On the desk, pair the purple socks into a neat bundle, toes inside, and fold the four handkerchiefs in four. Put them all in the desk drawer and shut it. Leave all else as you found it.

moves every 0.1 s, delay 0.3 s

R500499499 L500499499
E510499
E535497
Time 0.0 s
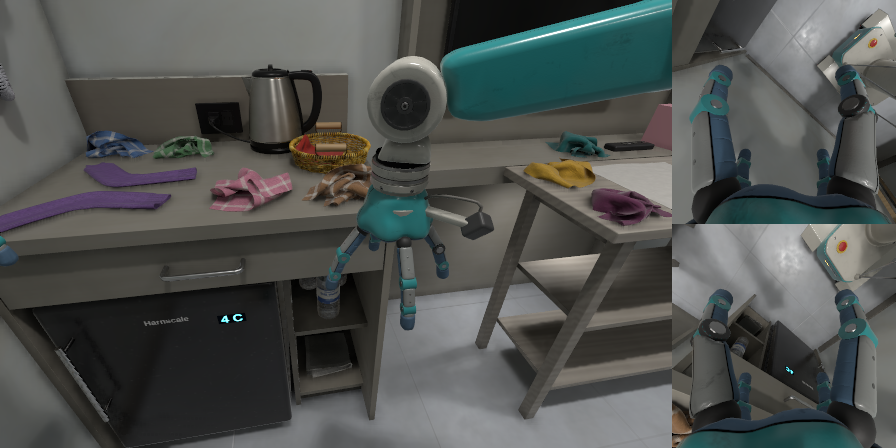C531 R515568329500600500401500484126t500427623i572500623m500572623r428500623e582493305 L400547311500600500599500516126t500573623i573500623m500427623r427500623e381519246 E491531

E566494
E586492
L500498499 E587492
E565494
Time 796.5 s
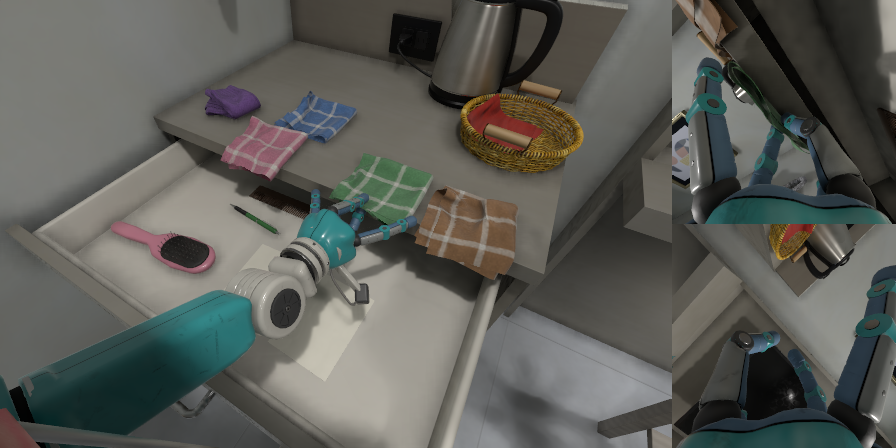C549 R596533291526526593507403525018t500484623i596500609m500516623r404500608e594534172 L509587337555514583507598479000t500504624i581500619m500492628r415500617e437545246 E531549

Le488501514
L499502499e487501516
Le487500518
Le487499520
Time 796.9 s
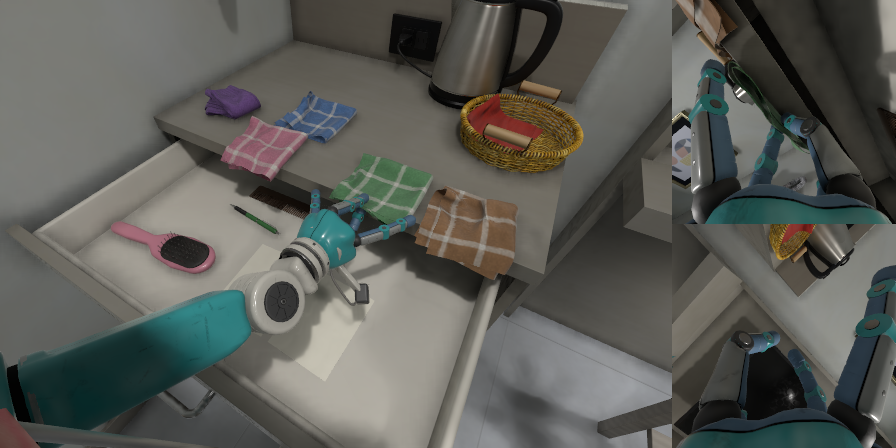C549 R596533291526526593507403525018t500484623i596500609m500516623r404500608e594534172 L510587337555513583507598479000t500504624i579500621m500492628r415500617e433546250 E531549

Le487498523
Le488498525
L499501499499500501500e491498517
L498499497498499503500e494499503
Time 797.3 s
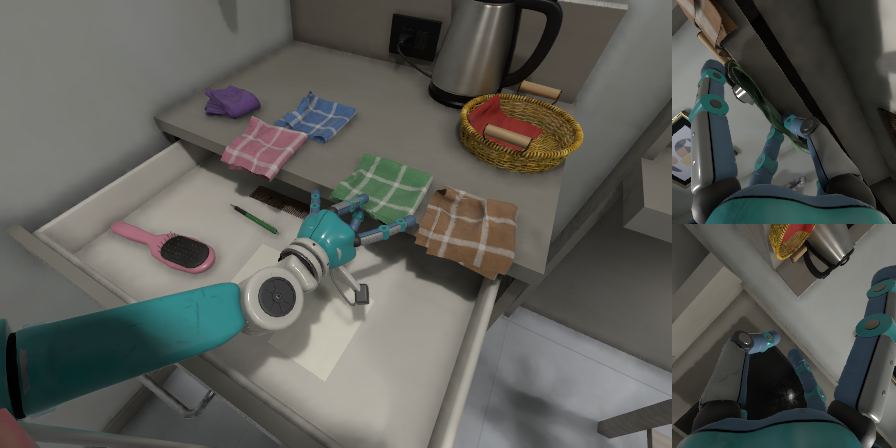C549 R596533291526526593507403525018t500484623i596500609m500516623r404500608e594534171 L510587337555513583507598479000t500504624i579500621m500492628r415500617e427545257 E531549

L496497495498500504500
L495495494498500505500
L494494493497500506500
L494494492497501506500
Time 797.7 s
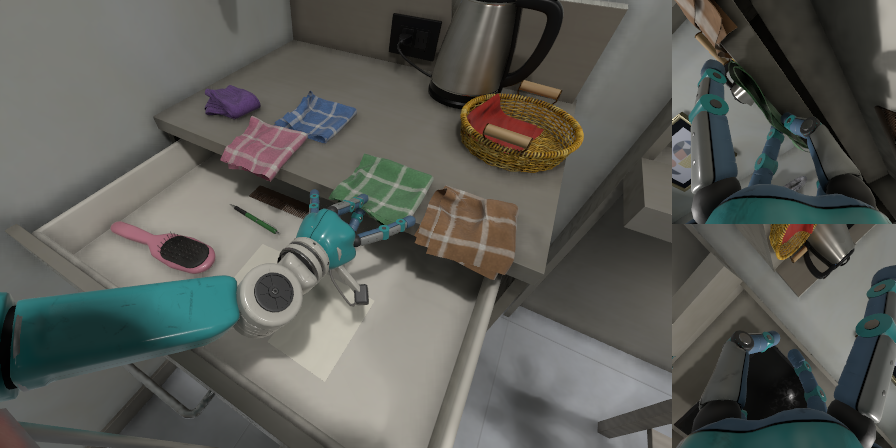C549 R596534291526526593507403525018t500484623i596500609m500516623r404500608e594534171 L509587336554516583505597478000t500504624i579500621m500492628r415500617e423545263 E531549

L492494491497501506500
L491495490497500505500e497499477
L491495490497500505500
L492495490497501505500
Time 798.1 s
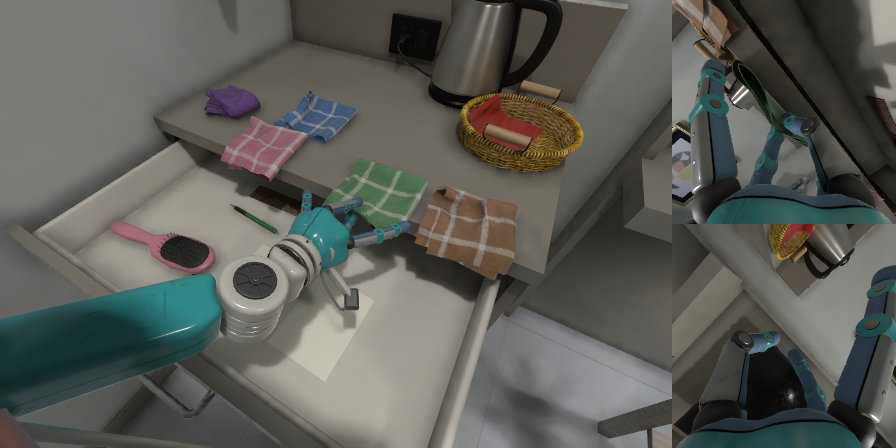C549 R596533291526526593507403525018t500484623i596500609m500516623r404500608e594534171 L506585333553524581496597474000t500504624i579500621m500492628r415500617e420545256 E531549

L492496490497501505500
L492497490498501505500e489497496
L492497490498501505500e489497496
L492497490498501504500
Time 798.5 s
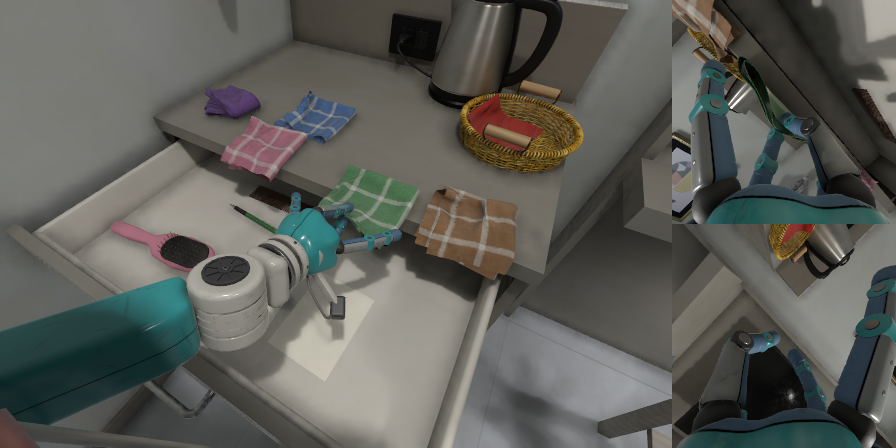C549 R596533291526526593507403525018t500484623i596500609m500516623r404500608e594534171 L503584329552531580489595470000t500504624i579500621m500492628r415500617e418544248 E531549

L492498490498501504500
L493498491499501504500
L494498493499501503500
L495498494499501502500
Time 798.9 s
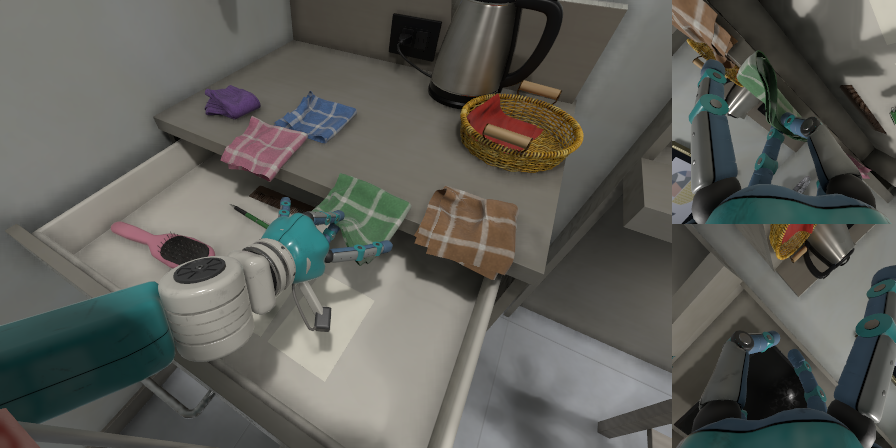C549 R596534291526526593507403525018t500484623i596500609m500516623r404500608e594534171 L499583324551538578482593467000t500504624i579500621m500492628r415500617e413543247 E531549

L497498496499500501500
hold
hold
hold
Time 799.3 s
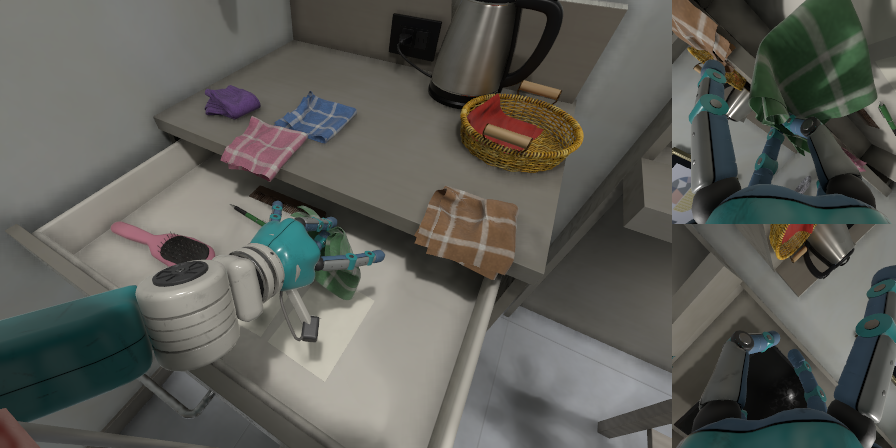C549 R596534291526526593507403525018t500484623i596500609m500516623r404500608e594534171 L497583321550541576478591466000t500504624i579500621m500492628r415500617e408542247 E531549

hold
hold
hold
hold
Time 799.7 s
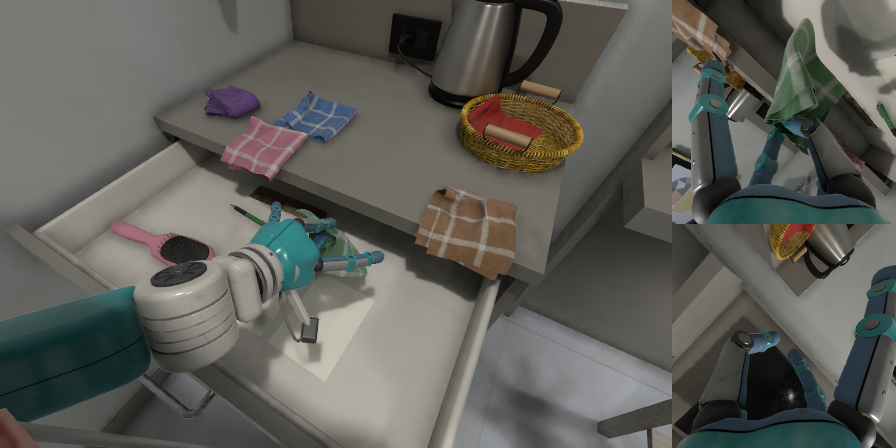C549 R596534291526526593507403525018t500484623i596500609m500516623r404500608e594534171 L497583321550541576478591465000t500505624i579500621m500492628r415500617e408541247 E531549

hold
hold
hold
hold
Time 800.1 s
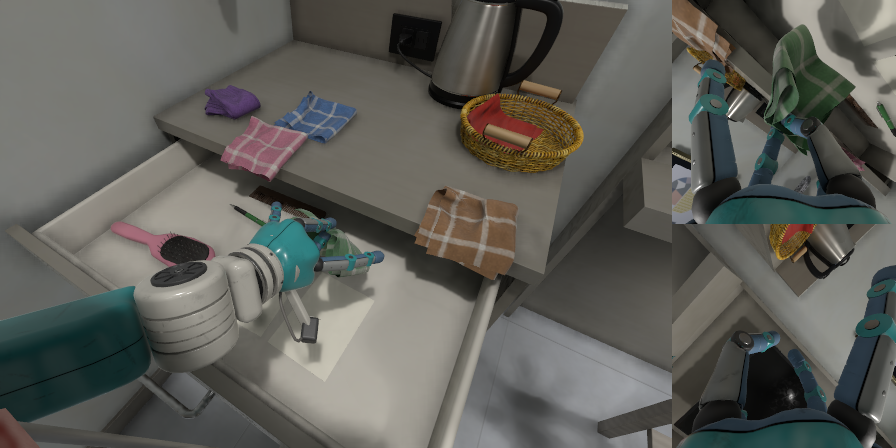C549 R596533291526526593507403525018t500484623i596500609m500516623r404500608e594534171 L497583321550541576478591465000t500505624i579500621m500492628r415500617e408541247 E531549

hold
hold
hold
hold
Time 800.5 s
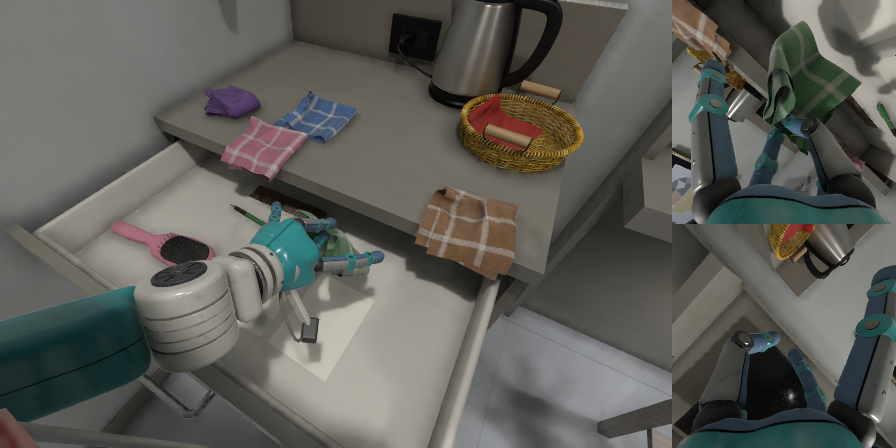C549 R596534291526526593507403525018t500484623i596500609m500516623r404500608e594534171 L497583321550541576478591465000t500505624i579500621m500492628r415500617e408541247 E531549

hold
hold
hold
hold
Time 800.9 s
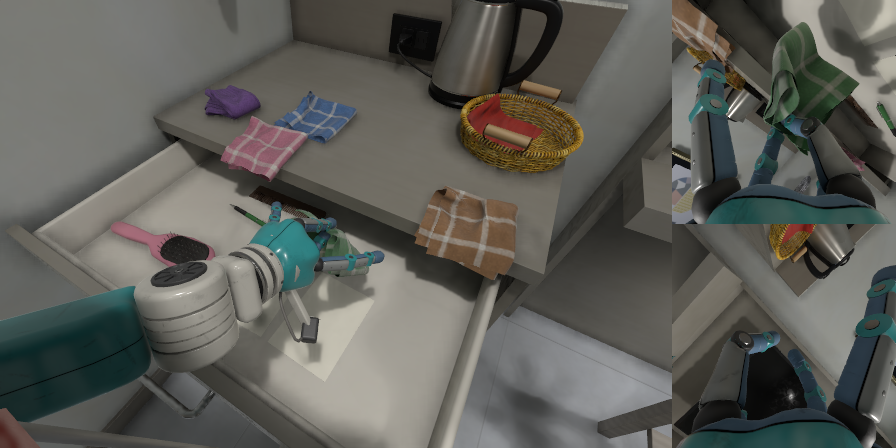C549 R596534291526526593507403525018t500484623i596500609m500516623r404500608e594534171 L497583321550541576478591465000t500505624i579500621m500492628r415500617e408541247 E531549

hold
hold
hold
hold
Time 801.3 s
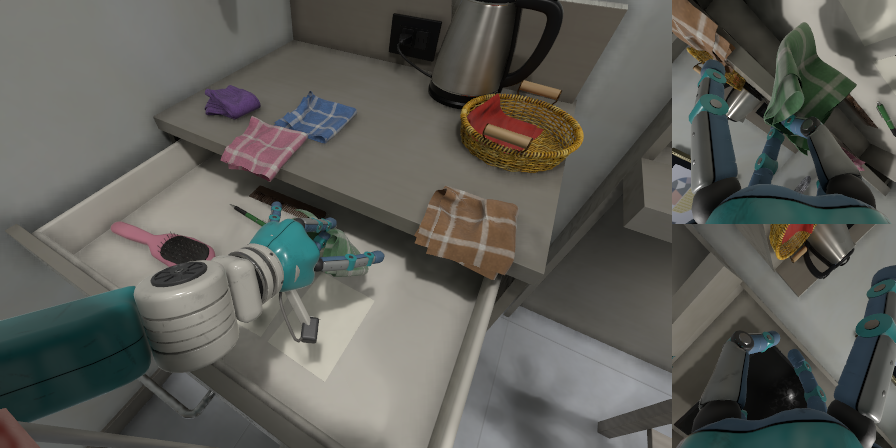C549 R596534291526526593507403525018t500484623i596500609m500516623r404500608e594534171 L497583321550541576478591465000t500505624i579500621m500492628r415500617e408541247 E531549

hold
hold
hold
hold
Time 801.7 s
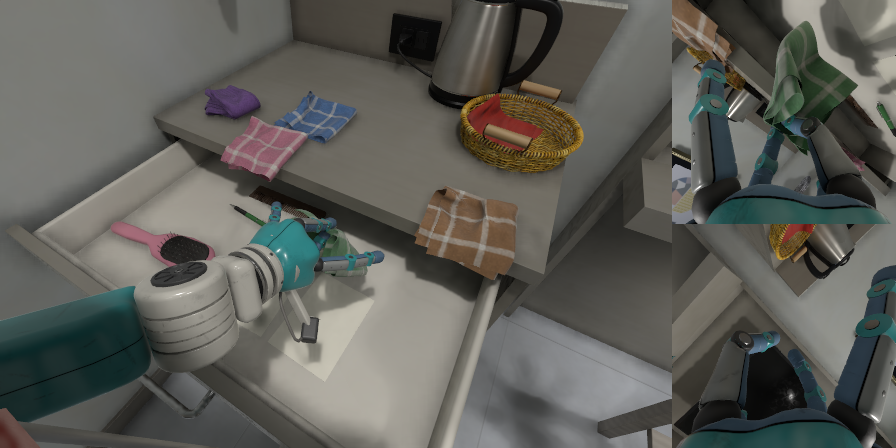C549 R596534291526526593507403525018t500484623i596500609m500516623r404500608e594534171 L497583321550541576478591465000t500505624i579500621m500492628r415500617e408541247 E531549

hold
hold
L502500502499500499500
L505502505499499498500
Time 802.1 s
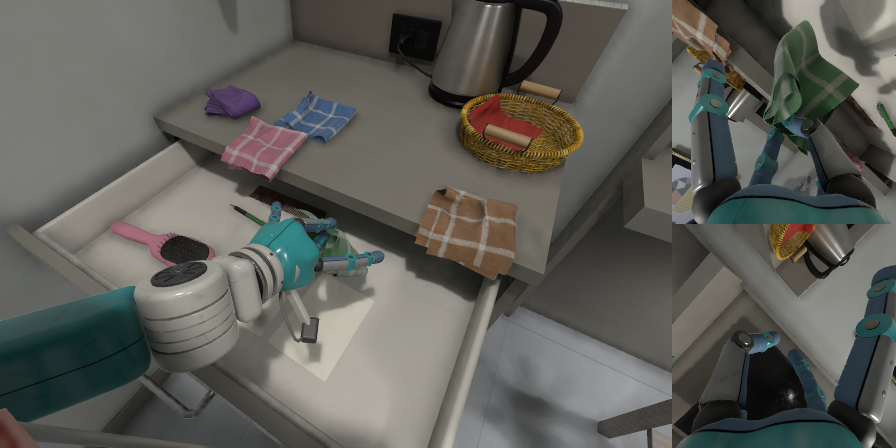C549 R596534291526526593507403525018t500484623i596500609m500516623r404500608e594534171 L497583321550541576478591465000t500505624i579500621m500492628r415500617e408541247 E531549

L507504507498498496500
L508504507497497495500
L507505507496497494500
L507506507496497494500
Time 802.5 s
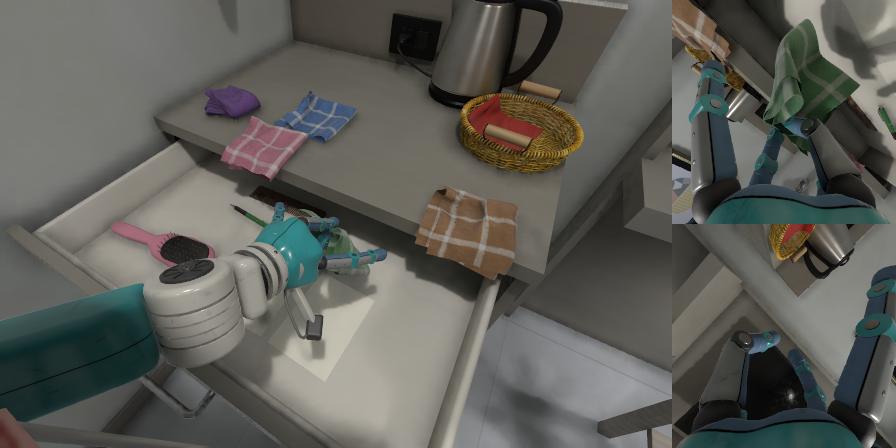C549 R596534291526526593507403525018t500484623i596500609m500516623r404500608e594534171 L498584322550541576480591464000t500505624i579500621m500492628r415500617e409542248 E531549

L506506505496497494500
L504506504496496494500
L501506501496497495500
L500506499496498497500
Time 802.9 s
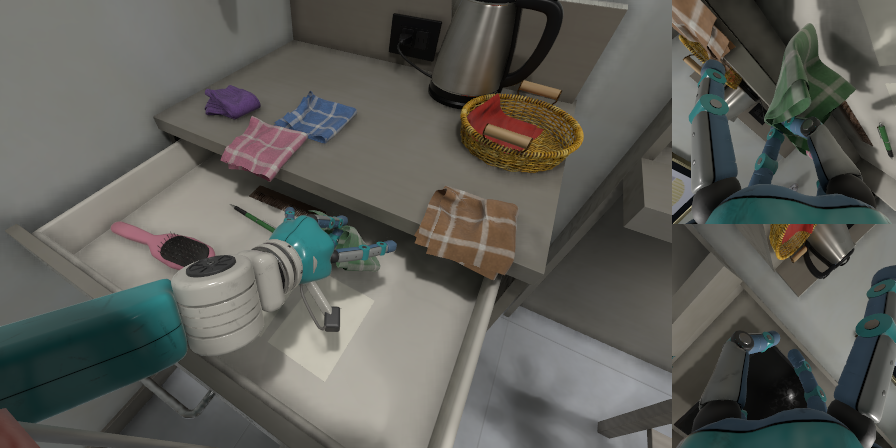C549 R596534291526526593507403525018t500484623i596500609m500516623r404500608e594534171 L501587325550541576490590458000t500505624i579500621m500492628r415500617e414543248 E531549

L497506497496499499500
L496505495496499501500
L493506493496499502500
L492506492496500502500
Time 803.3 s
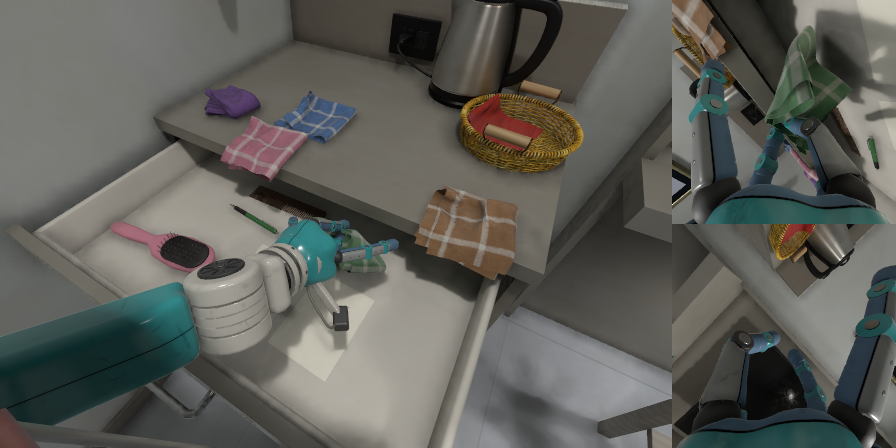C549 R596534291526526593507403525018t500484623i596500609m500516623r404500608e594534171 L502589326550542576497588453000t500505624i579500621m500492628r415500617e418544248 E531549

L492506492496500501500e494499496
L492505492496499501500
L493505492496500502500
L493506492496500503500
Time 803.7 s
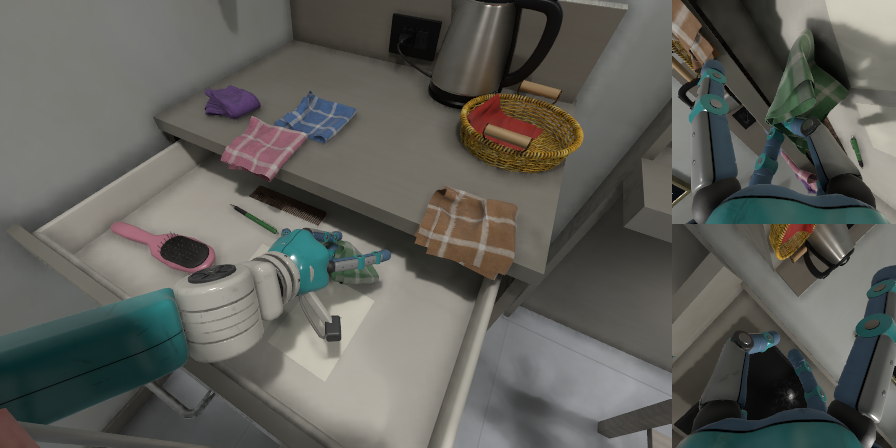C549 R596534291526526593507403525018t500484623i596500609m500516623r404500608e594534171 L499593323548548573496585447000t500505624i579500621m500492628r415500617e415543248 E531549

L493507494496500504500
L494507493496501504500
L494507494496502504500
L494507495496502505500
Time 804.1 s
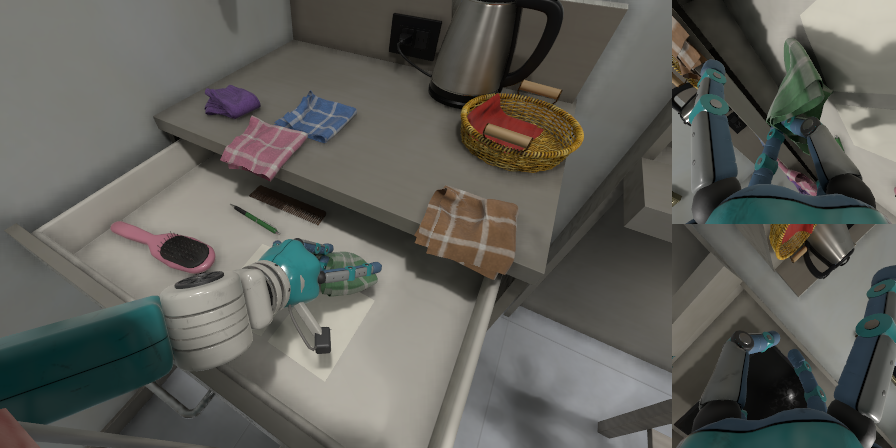C549 R596533291526526593507403525018t500484623i596500609m500516623r404500608e594534171 L496596319546555570494581442000t500505624i579500621m500492628r415500617e412543247 E531549

L494507495497501505500
L494506495497501504500
L494507495496502504500
L495507496496502505500
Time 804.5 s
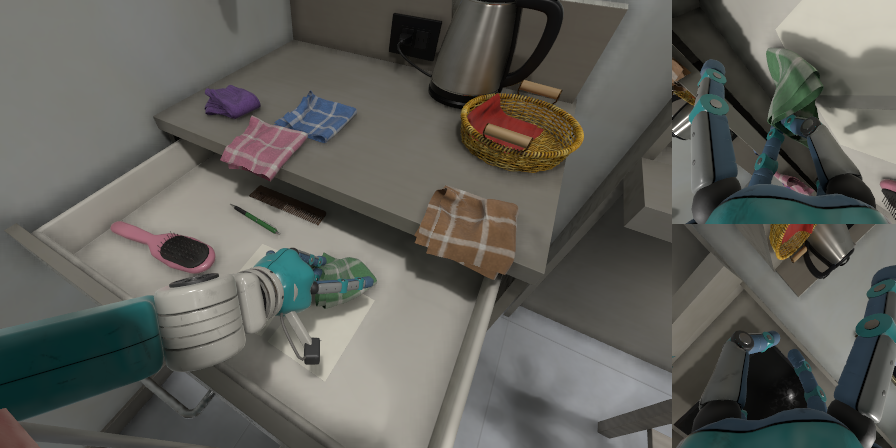C549 R596533291526526593507403525018t500484623i596500609m500516623r404500608e594534171 L493600317543562566486577437000t500505624i579500621m500492628r415500617e409542250 E531549

L495508496496502506500
L495508496496503506500
L495508496496504506500
L495508497497503506500
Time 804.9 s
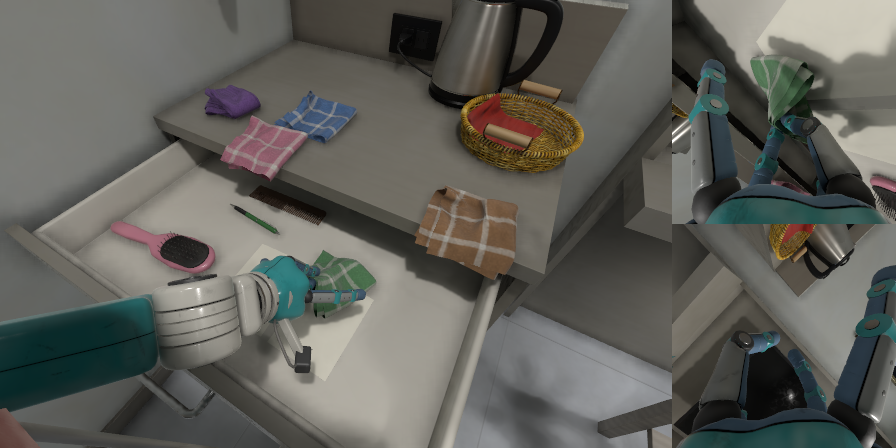C549 R596533291526526593507403525018t500484623i596500609m500516623r404500608e594534171 L491604315540568561480572433000t500505624i579500621m500492628r415500617e407542253 E531549

L495508497497503506500
L495507497497503505500
L496506499497502504500
L498505499498501503500
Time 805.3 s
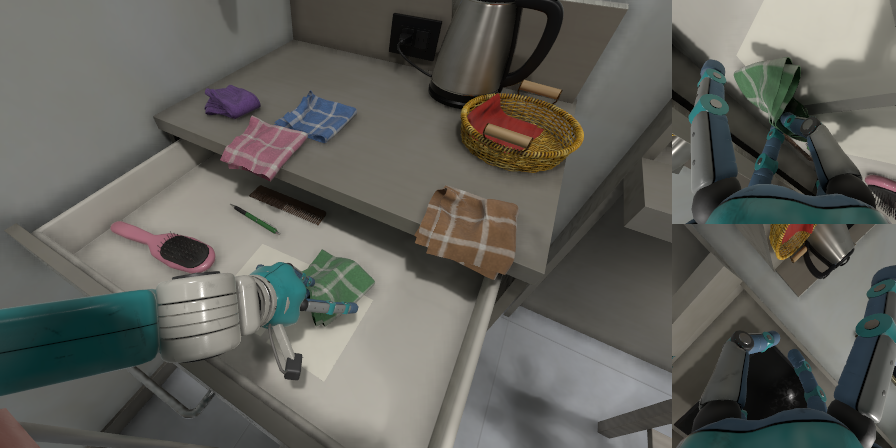C549 R596533291526526593507403525018t500484623i596500609m500516623r404500608e594534171 L488608313536575556470566431000t500505624i579500621m500492628r415500617e406541257 E531549

L499501499499501502500
L500499499
hold
hold
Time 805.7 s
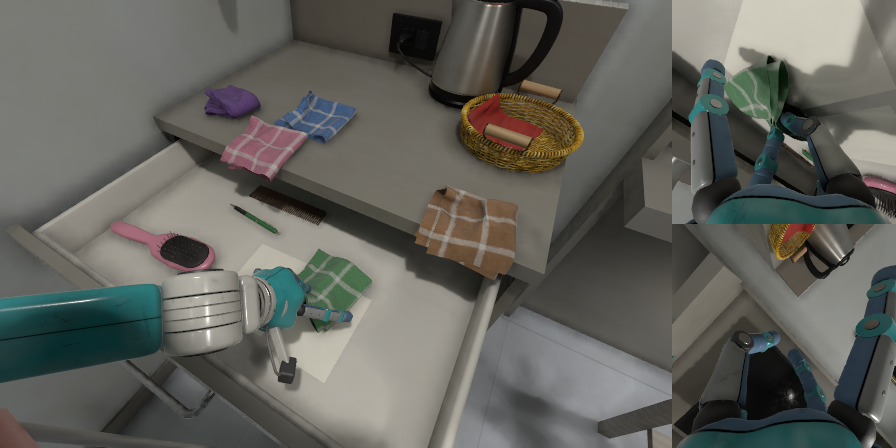C549 R596533291526526593507403525018t500484623i596500609m500516623r404500608e594534171 L487611313534578552465562430000t500505624i579500621m500492628r415500617e406541261 E531549

L499500500
L499501499
L498502499499499499500
L497503498
L497503498499499500500
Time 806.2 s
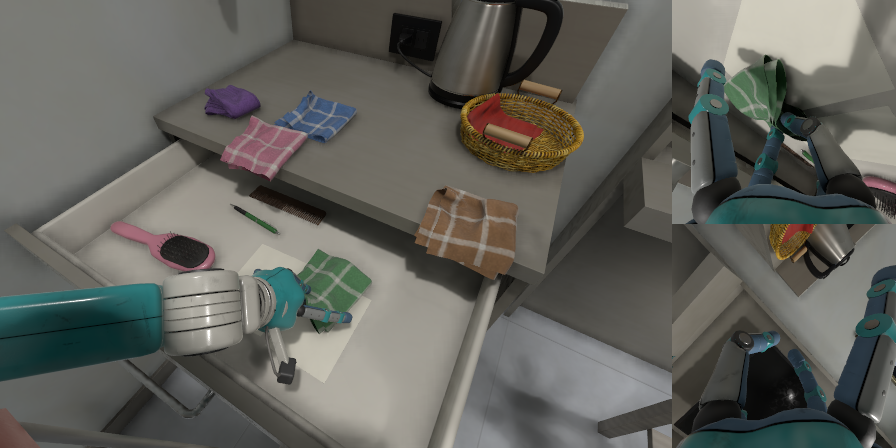C549 R596533291526526593507403525018t500484623i596500609m500516623r404500608e594534171 L487611312533579552464561430000t500505624i579500621m500492628r415500617e406541261 E531549

L497503498499498500500
L498502498
L498501498499499499500e501500495
L499500499
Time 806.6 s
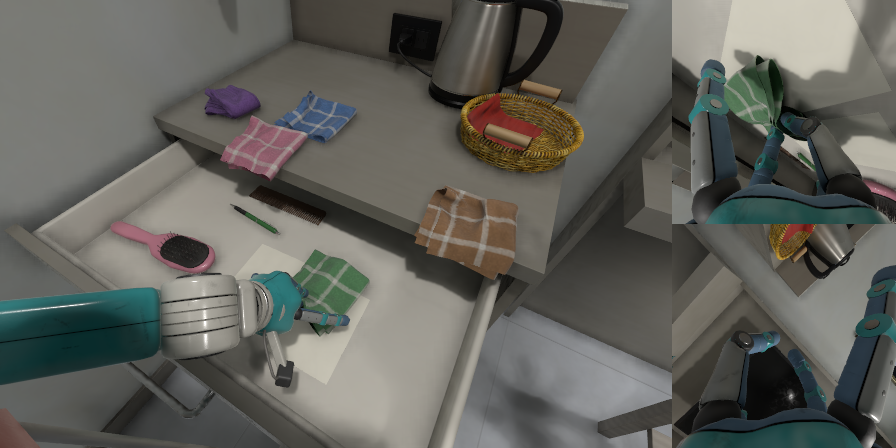C549 R596533291526526593507403525018t500484623i596500609m500516623r404500608e594534171 L486613312533579551466560428000t500505624i579500621m500492628r415500617e406541261 E531549

L500500500500500500500
hold
hold
hold
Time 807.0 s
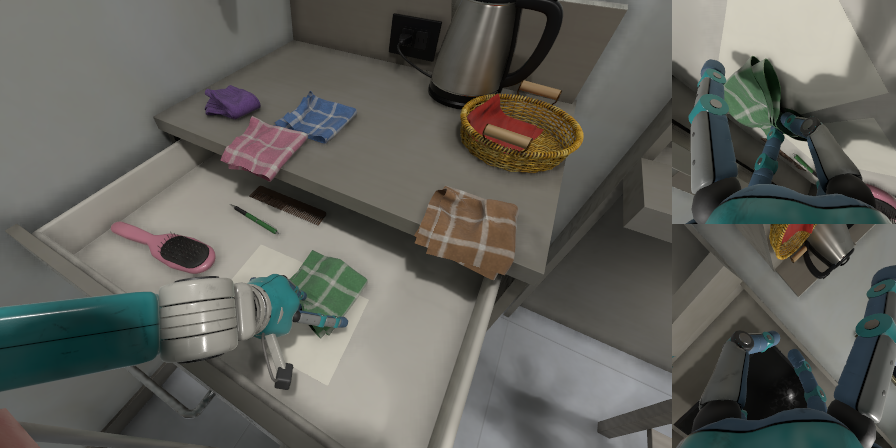C549 R596533291526526593507403525018t500484623i596500609m500516623r404500608e594534171 L485614311533580551467560427000t500505624i579500621m500492628r415500617e406541259 E531549

Lm500531482
Lt500490493i504500497m500523488r497500498
Lt500501497i512500492m500504496r496500497
Lt500509499i513500492m500494495r491500493
Lt500510499i511500492m500489496
Lt500510500i508500493m500489494
Lt500504500i503500497m500493498r495500495
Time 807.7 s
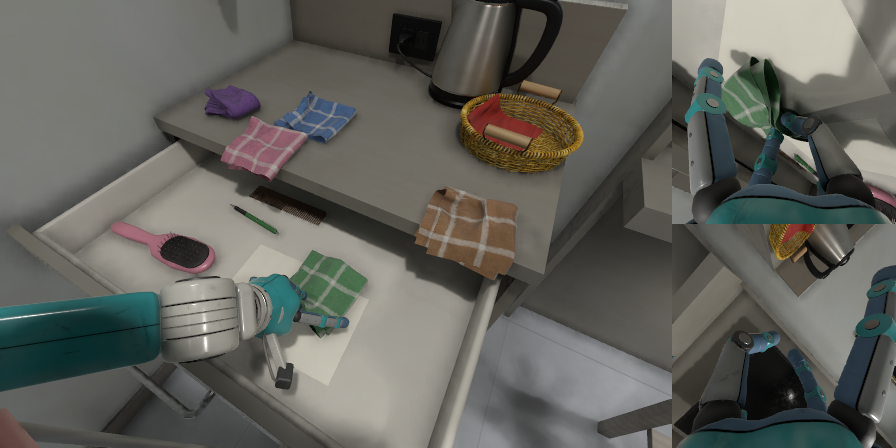C549 R596534291526526593507403525018t500484623i596500609m500516623r404500608e594534171 L485614311533580551467560427000t500505623i583500618m500493628r413500616e406541259 E531549

Li505500496m500498500r497500497
Lt500499501m500501502r497500497
Lm500501501
hold
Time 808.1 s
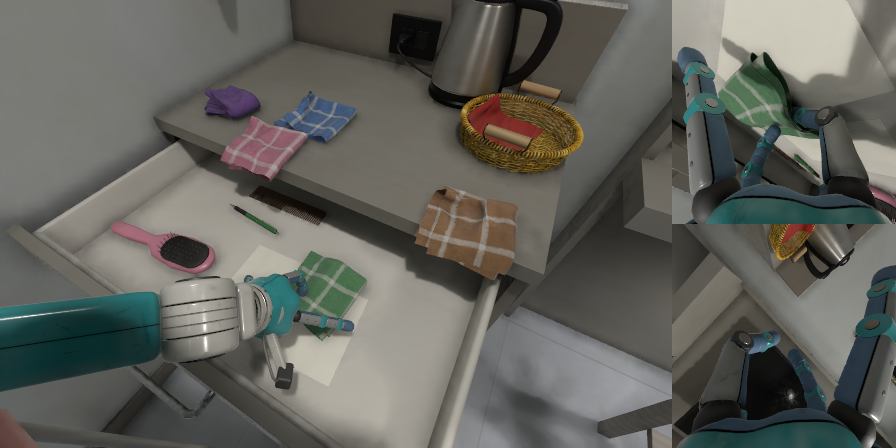C549 R596534291526526593507403525018t500484623i596500609m500516623r404500608e594534171 L485614311533580551467560427018t500516623i592500612m500485622r407500611e406541259 E531549

hold
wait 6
L499498498499499499500
L498497497499498499500
L497495497499497498500
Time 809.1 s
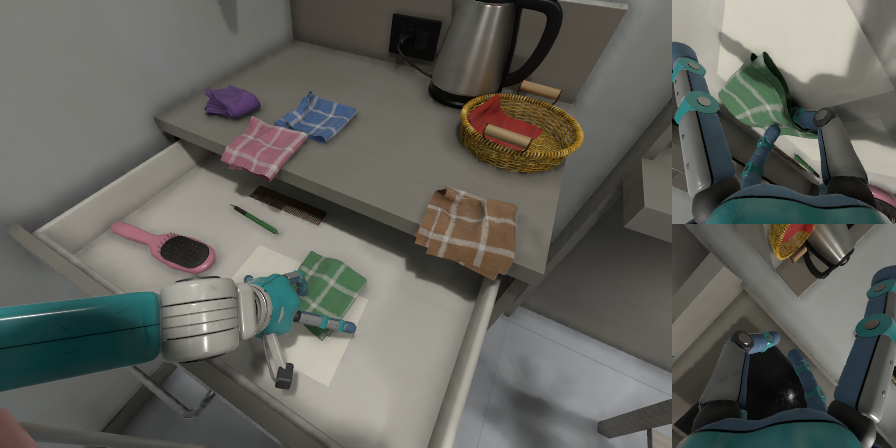C549 R596534291526526593507403525018t500484623i596500609m500516623r404500608e594534171 L485614311533580551467560427016t500515623i596500609m500485623r407500611e406541259 E531549

L497494496498496497500
L497493496498495497500
L497492496498494497500
L497490496499495497500
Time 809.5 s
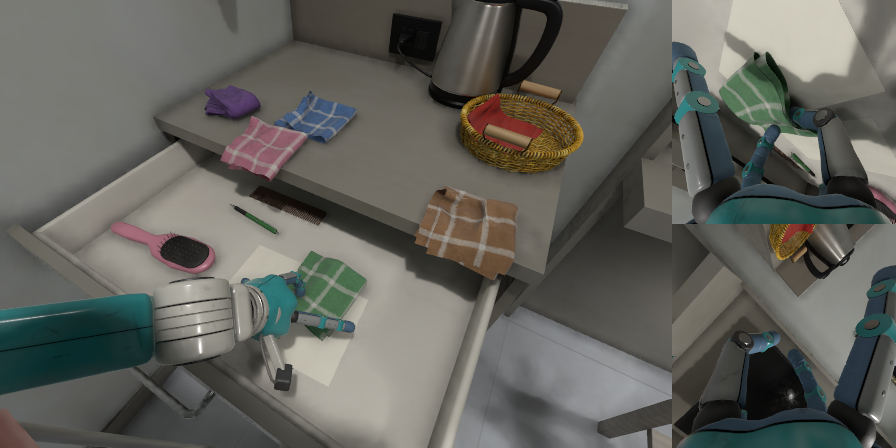C549 R596534291526526593507403525018t500484623i596500609m500516623r404500608e594534171 L484613310533580550471560425016t500515623i596500609m500485623r407500611e405541258 E531549

L497489497499497498500
L497488499500498498500
L497487500500498498500
L497487500501499498500
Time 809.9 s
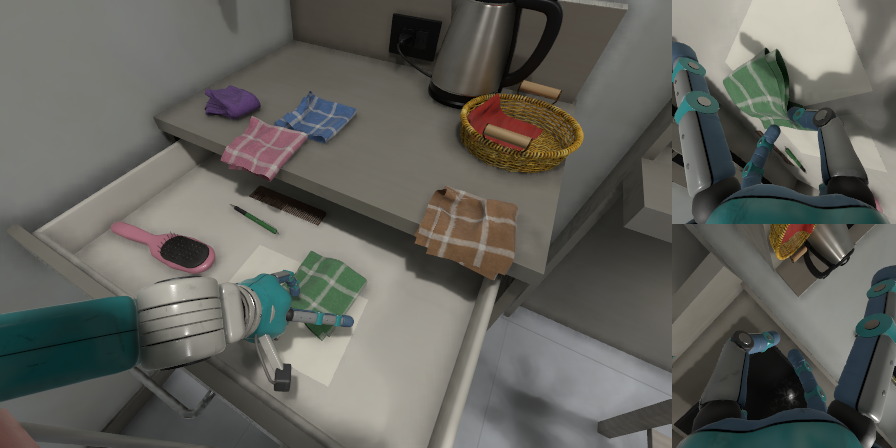C549 R596534291526526593507403525018t500484623i596500609m500516623r404500608e594534171 L483610309533580551479559422016t500515623i596500609m500485623r407500611e404540254 E531549

L497487500502500499500
L498487501503501500500
L498487501503502500500e495498496
L497488502503502500500
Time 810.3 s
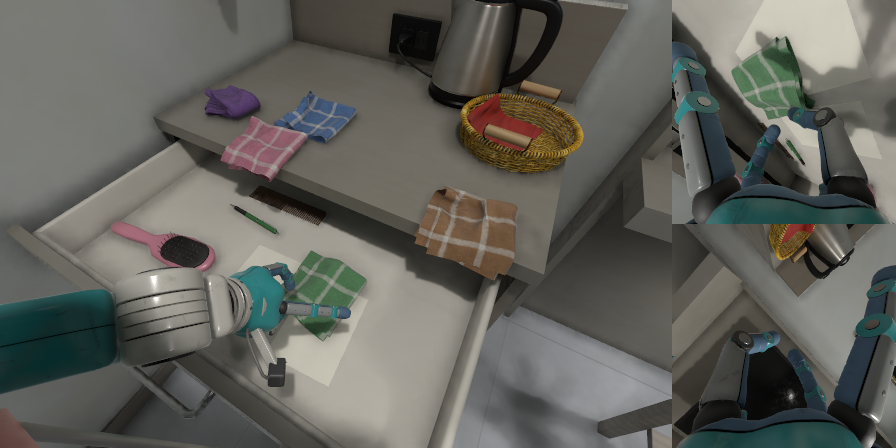C549 R596534291526526593507403525018t500484623i596500609m500516623r404500608e594534171 L482605308534579552483559421016t500515623i596500609m500485623r407500611e401539253 E531549

L497488502503502500500
L498488503503502499500
L498488504503502499500
L498489505503501500500
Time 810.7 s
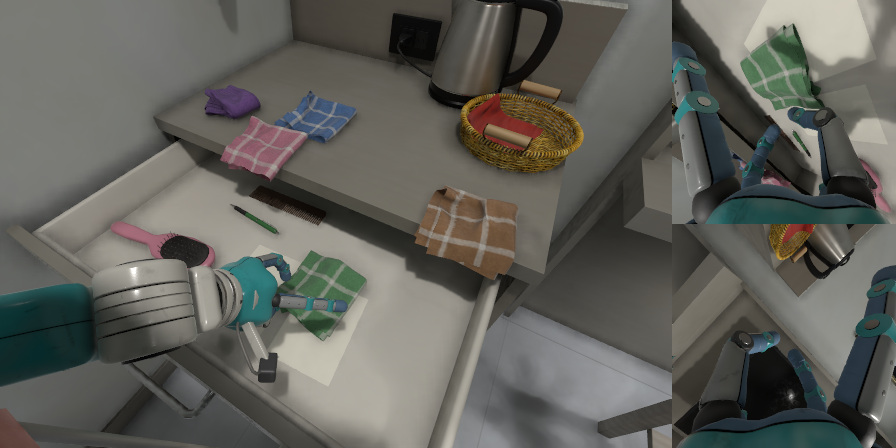C549 R596533291526526593507403525018t500484623i596500609m500516623r404500608e594534171 L481600309535576554481563424016t500515623i596500609m500485623r407500611e398538252 E531549

L497490504503501500500
L498491503
L499494503501501500500
L500496502
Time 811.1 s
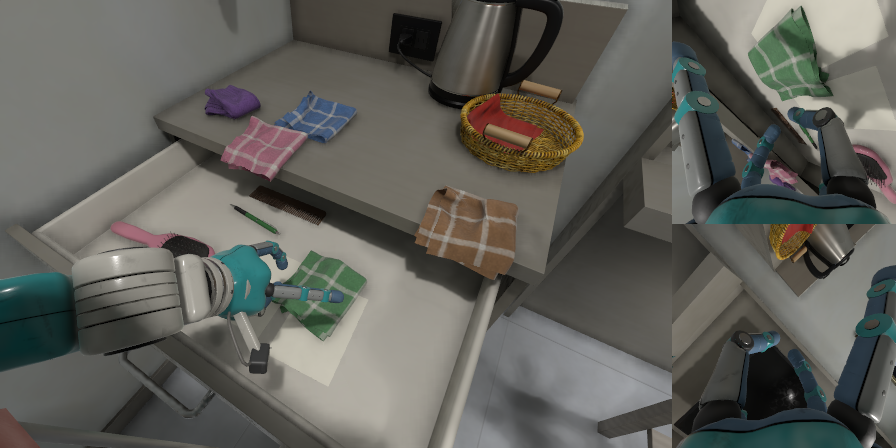C549 R596533291526526593507403525018t500484623i596500609m500516623r404500608e594534171 L480594311537573557479566428016t500515623i596500609m500485623r407500611e396536253 E531549

L500498500501500500500
hold
hold
hold
